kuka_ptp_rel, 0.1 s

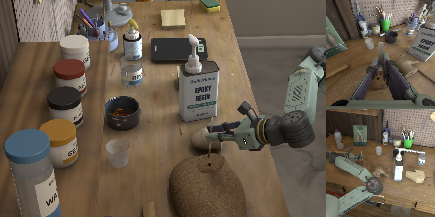R joints 61 107 -72 128 -128 106 95, 745 -86 1065, 72 -53 -45, -59 -80 0, 8. Torso joints 610. Base. Camera 952 1031 1980, -5 -80 -59, -100 7 0

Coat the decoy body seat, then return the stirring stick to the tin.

PTP_REL {A1 0.06, A2 -0.32, A3 -0.65, A4 0.28, A5 -0.53, A6 -0.18, A7 0.33}
GRIP(0.0)
